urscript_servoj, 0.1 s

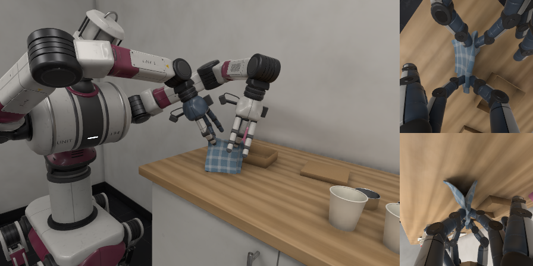R joints 153 -11 82 81 -80 -62 -28, 584 246 100, 40 34 -85, -56 83 7, 0, tips 0 -9 146, 23 88 140, 0 9 148, -23 78 145. L joints 155 37 60 72 -51 -103 -26, 650 285 99, -23 -8 -97, -56 83 7, 1, tips 0 13 146, 23 -94 136, 0 -6 148, -23 -91 139. Torso joints 61. Camera 1054 -347 315, -64 72 -25, 74 67 5
servoj([2.6706, -0.1849, 1.4360, 1.4102, -1.3876, -1.0857, -0.4902]) # right
rq_move(255) # right
set_thumb([0.000, -0.009, 0.146]) # right
set_index([0.023, 0.088, 0.140]) # right
set_middle([0.000, 0.009, 0.148]) # right
set_ring([-0.023, 0.078, 0.145]) # right
servoj([2.7038, 0.6527, 1.0460, 1.2649, -0.8927, -1.7905, -0.4480]) # left
rq_move(253) # left
set_thumb([0.000, 0.013, 0.146]) # left
set_index([0.023, -0.094, 0.136]) # left
set_middle([0.000, -0.006, 0.148]) # left
set_ring([-0.023, -0.091, 0.139]) # left
set_torso([0.061])

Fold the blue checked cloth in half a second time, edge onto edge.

servoj([2.7034, -0.1903, 1.4393, 1.4555, -1.4487, -1.0191, -0.3974]) # right
set_thumb([0.000, 0.000, 0.142]) # right
set_index([0.023, 0.090, 0.140]) # right
set_middle([0.000, -0.005, 0.142]) # right
servoj([2.7576, 0.6887, 1.0460, 1.3393, -0.9617, -1.8033, -0.4130]) # left
rq_move(255) # left
set_thumb([0.000, 0.006, 0.143]) # left
set_index([0.023, -0.095, 0.136]) # left
set_middle([0.000, 0.004, 0.144]) # left
set_ring([-0.023, -0.095, 0.135]) # left
set_torso([0.063])
